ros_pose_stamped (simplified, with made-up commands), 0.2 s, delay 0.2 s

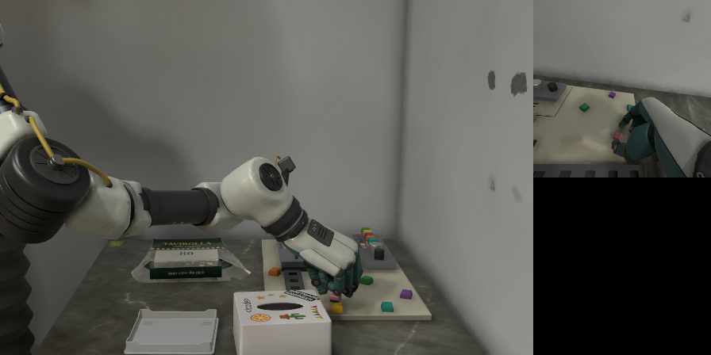R 436 -540 33, 36 18 -91, 43 -90 0, 13, tips 14 27 124, 15 66 126, 6 44 74, -10 40 66, -22 39 59. Camera -384 -1154 411, 72 67 -19, 68 -73 1
pose: {position: {x: 0.4362, y: -0.5396, z: 0.0334}, orientation: {x: -0.954, y: -0.218, z: -0.201, w: 0.046}}
gripper: {position: 0.0135}
thumb: {thumb_x: 0.0145, thumb_y: 0.0268, thumb_z: 0.1244}
index: {index_x: 0.0152, index_y: 0.0665, index_z: 0.1257}
middle: {middle_x: 0.0062, middle_y: 0.0440, middle_z: 0.0739}
ring: {ring_x: -0.0103, ring_y: 0.0401, ring_z: 0.0657}
little: {little_x: -0.0217, little_y: 0.0392, little_z: 0.0593}

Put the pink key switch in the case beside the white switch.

pose: {position: {x: 0.4380, y: -0.5392, z: 0.0257}, orientation: {x: -0.954, y: -0.218, z: -0.202, w: 0.046}}
gripper: {position: 0.0137}
thumb: {thumb_x: 0.0147, thumb_y: 0.0271, thumb_z: 0.1243}
index: {index_x: 0.0151, index_y: 0.0668, index_z: 0.1257}
middle: {middle_x: 0.0061, middle_y: 0.0439, middle_z: 0.0734}
ring: {ring_x: -0.0103, ring_y: 0.0400, ring_z: 0.0657}
little: {little_x: -0.0215, little_y: 0.0392, little_z: 0.0591}
